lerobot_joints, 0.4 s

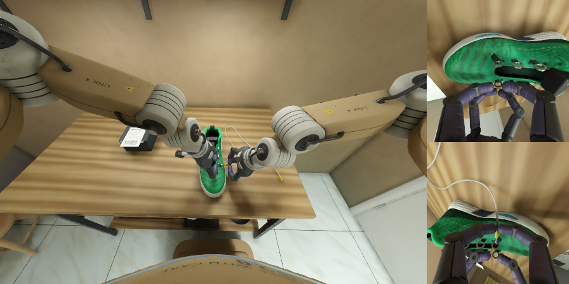R joints 97 20 -106 120 -56 -30 0, 396 -59 60, 40 34 -85, -91 3 -41, 1, tips 0 -10 130, 0 7 130. L joints 111 4 -115 107 -46 -7 11, 390 -11 84, 25 -34 -91, 97 3 26, 12, tips 0 15 130, 0 -14 130. Torso joints 453. Base. Head 0 48. Camera 105 -1 520, 67 0 -75, 0 -100 0
{"right_j1.pos": 96.8, "right_j2.pos": 20.1, "right_j3.pos": -106.5, "right_j4.pos": 119.8, "right_j5.pos": -56.0, "right_j6.pos": -29.7, "right_j7.pos": 0.4, "right_grip.pos": 0, "right_thumb_x.pos": 0.0, "right_thumb_y.pos": -9.7, "right_thumb_z.pos": 130.0, "right_index_x.pos": 0.0, "right_index_y.pos": 7.4, "right_index_z.pos": 130.3, "left_j1.pos": 111.1, "left_j2.pos": 3.5, "left_j3.pos": -115.0, "left_j4.pos": 106.6, "left_j5.pos": -45.6, "left_j6.pos": -7.4, "left_j7.pos": 11.3, "left_grip.pos": 10, "left_thumb_x.pos": 0.0, "left_thumb_y.pos": 14.8, "left_thumb_z.pos": 129.7, "left_index_x.pos": 0.0, "left_index_y.pos": -13.9, "left_index_z.pos": 130.3, "t1.pos": 452.6, "forward.pos": 0.0, "left.pos": 0.0, "turn_left.pos": 0.0, "pan.pos": -0.1, "tilt.pos": 48.0}

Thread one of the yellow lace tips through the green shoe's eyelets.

{"right_j1.pos": 98.4, "right_j2.pos": 14.8, "right_j3.pos": -105.9, "right_j4.pos": 117.9, "right_j5.pos": -60.7, "right_j6.pos": -28.4, "right_j7.pos": 7.7, "right_grip.pos": 0, "right_thumb_x.pos": 0.0, "right_thumb_y.pos": -6.3, "right_thumb_z.pos": 128.2, "right_index_x.pos": 0.0, "right_index_y.pos": 1.4, "right_index_z.pos": 126.9, "left_j1.pos": 110.8, "left_j2.pos": 3.4, "left_j3.pos": -115.2, "left_j4.pos": 106.5, "left_j5.pos": -45.5, "left_j6.pos": -7.6, "left_j7.pos": 11.2, "left_grip.pos": 10, "left_thumb_x.pos": 0.0, "left_thumb_y.pos": 14.6, "left_thumb_z.pos": 129.8, "left_index_x.pos": 0.0, "left_index_y.pos": -14.2, "left_index_z.pos": 130.4, "t1.pos": 452.6, "forward.pos": 0.0, "left.pos": 0.1, "turn_left.pos": 0.0, "pan.pos": -0.1, "tilt.pos": 47.8}
